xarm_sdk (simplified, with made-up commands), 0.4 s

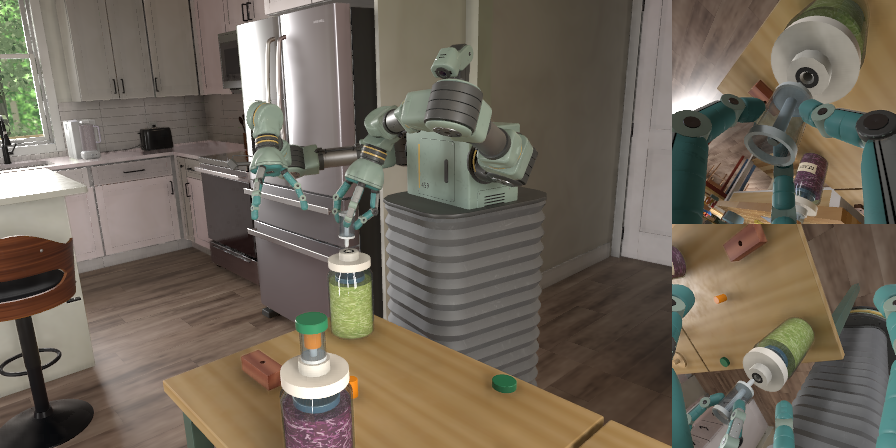R 555 -66 308, 15 43 -89, -67 -61 -41, 142, tips 0 -80 147, 69 40 147, -69 40 147. L 422 83 281, 42 -4 -90, -90 8 -43, 32, tips 0 22 146, 21 -12 146, -21 -13 146. Base. Camera 994 1159 597, -43 -86 -26, -89 46 -5
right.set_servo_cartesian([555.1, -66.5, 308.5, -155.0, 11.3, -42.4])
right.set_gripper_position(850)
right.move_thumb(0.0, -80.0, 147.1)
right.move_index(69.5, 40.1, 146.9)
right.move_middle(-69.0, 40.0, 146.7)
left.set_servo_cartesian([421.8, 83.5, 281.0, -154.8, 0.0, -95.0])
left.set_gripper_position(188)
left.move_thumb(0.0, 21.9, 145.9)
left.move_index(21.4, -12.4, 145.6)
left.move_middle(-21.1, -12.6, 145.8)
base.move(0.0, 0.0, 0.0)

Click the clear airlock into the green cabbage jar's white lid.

right.set_servo_cartesian([555.4, -66.4, 308.3, -155.1, 11.3, -42.4])
right.move_index(69.1, 39.7, 146.7)
right.move_middle(-69.8, 39.7, 146.8)
left.set_servo_cartesian([420.6, 83.1, 258.4, -157.8, 0.6, -95.0])
left.set_gripper_position(100)
left.move_thumb(0.0, -8.8, 128.0)
left.move_index(-14.3, 7.7, 119.7)
left.move_middle(15.7, 9.3, 117.9)
base.move(0.1, 0.0, 0.0)
